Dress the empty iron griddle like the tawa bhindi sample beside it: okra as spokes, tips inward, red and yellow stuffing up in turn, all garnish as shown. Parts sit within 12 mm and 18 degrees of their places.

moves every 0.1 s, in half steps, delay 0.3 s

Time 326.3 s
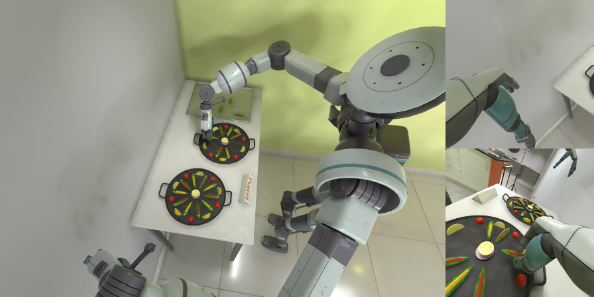C555 R489750451512599496477499403003t521541654i524575655m509554587e582660518 L422692275500600500592500461119t521513652i530370654m506370654e539690228

R501530503500502500500t502505499m500500499
R500526500
R500522500
R500516500
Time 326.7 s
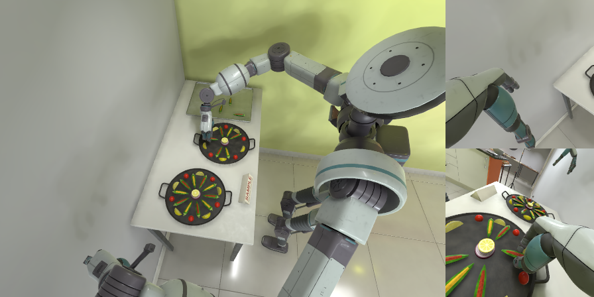C555 R488754452512599496475499403003t521541654i524575655m509554587e583662518 L422692275500600500592500461119t521513652i530370654m506370654e539690228

R500512500
R500506500
hold
hold
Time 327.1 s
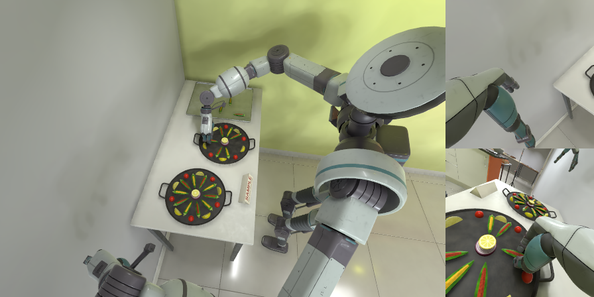C555 R489758452512599496475499403003t522541654i524575655m509554586e582665517 L422692275500600500592500461119t521513652i530370654m506370654e539690228

hold
hold
R500500500
hold
Rt499505499
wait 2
Rt500503499i500498499
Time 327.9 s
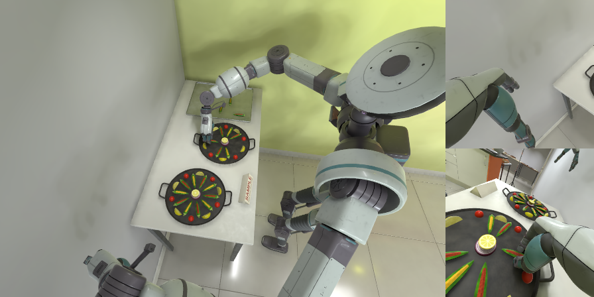C555 R489758452512599496475499403003t523541654i524575655m509554586e582665517 L422692275500600500592500461119t521513652i530370654m506370654e539690228

Rt501500500i500499500
Rt501499500i500501500
hold
Rt500499500i500501500
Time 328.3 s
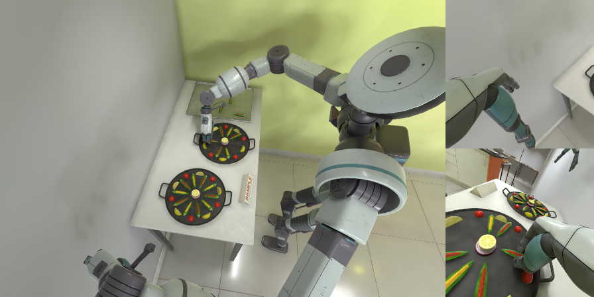C555 R489758452512599496475499403003t522541654i524575655m509554586e582665517 L422692275500600500592500461119t521513652i530370654m506370654e539690228

Rt500498500i500501500
Rt500495500i499505500
Rt500494500m500500503
Ri500502499
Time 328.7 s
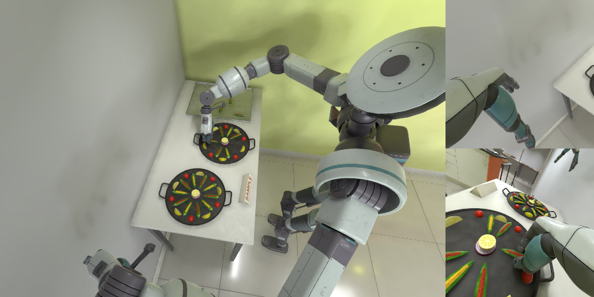C555 R488758452512599496475499403005t522540654i524577655m509554586e582665517 L422692275500600500592500461119t521513652i530370654m506370654e539690228

Rt499497499
R500494500i500499500m500500503
R499480502t499500499
R499460510t500502500m500500503
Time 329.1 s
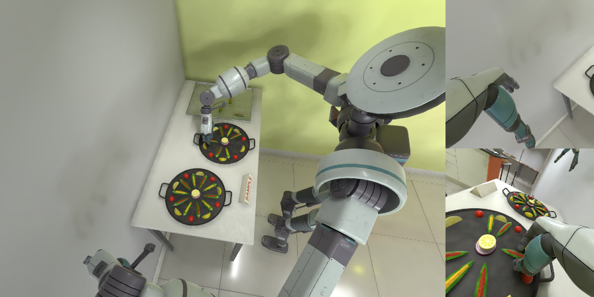C555 R488758452512599496475499403012t522535654i523581655m509554588e582665517 L422692275500600500592500461119t521513652i530370654m506370654e539690228

R498442525
R496442551500496500500e513470511
R492460584500494500500e510480508
R488480608500494500500m500500501e505494504
